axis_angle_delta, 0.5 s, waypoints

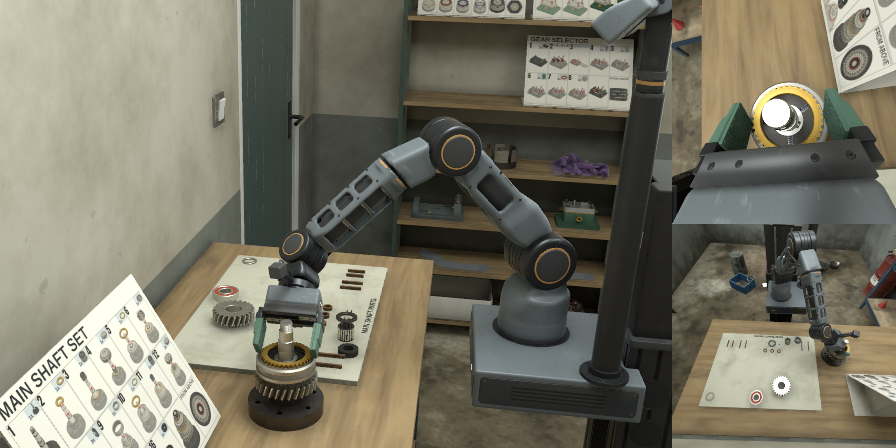R 516 321 132, 1 79 -61, 100 -1 0, 89. Base. Camera 269 1510 793, 13 -93 -34, -99 -15 2

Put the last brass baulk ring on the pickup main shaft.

position: 0.0 -1.3 0.6; gripper: 9.4
base: 0.0 0.0 0.0
